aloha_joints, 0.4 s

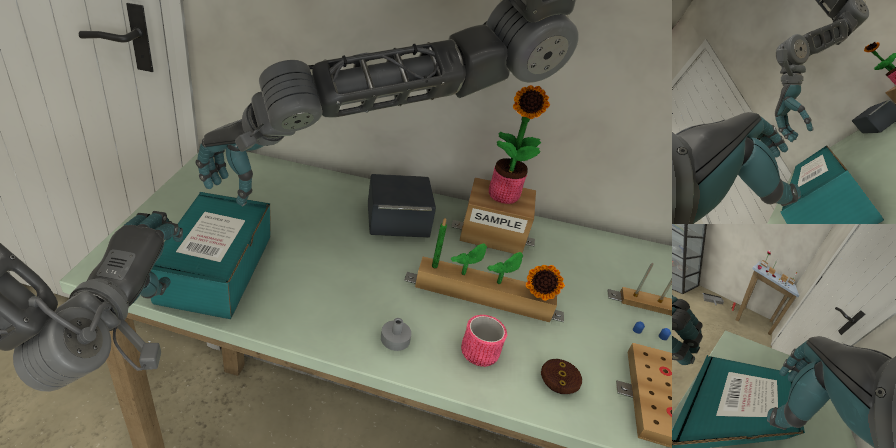R joints 14 24 -93 109 -23 -63 66, 195 82 952, 4 6 -100, 80 60 6, 51, tips 15 14 124, 21 80 125, 4 79 125, -13 80 122. L joints -7 48 -103 83 -111 -88 138, 74 182 926, 67 -33 -67, -59 32 -74, 51, tips 15 -14 124, 21 -79 126, 4 -80 125, -13 -80 122. Torso joints 629. Base. Camera -549 151 1452, 75 -26 -61, -29 -96 5
[-0.125, 0.831, -1.795, 1.457, -1.937, -1.529, 2.414, 0.53, 0.015, -0.014, 0.124, 0.021, -0.079, 0.126, 0.004, -0.080, 0.125, -0.013, -0.080, 0.122, 0.253, 0.412, -1.623, 1.898, -0.397, -1.093, 1.151, 0.53, 0.015, 0.014, 0.124, 0.021, 0.080, 0.125, 0.004, 0.079, 0.125, -0.013, 0.080, 0.122, 0.629, 0.000, 0.000, 0.000]

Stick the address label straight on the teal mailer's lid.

[-0.136, 0.873, -1.806, 1.520, -1.954, -1.541, 2.386, 0.53, 0.015, -0.013, 0.124, 0.021, -0.079, 0.126, 0.004, -0.080, 0.126, -0.013, -0.080, 0.122, 0.331, 0.550, -1.562, 2.082, -0.259, -1.117, 1.070, 0.52, 0.015, 0.014, 0.124, 0.021, 0.080, 0.125, 0.004, 0.079, 0.125, -0.013, 0.080, 0.122, 0.629, 0.000, 0.000, 0.000]
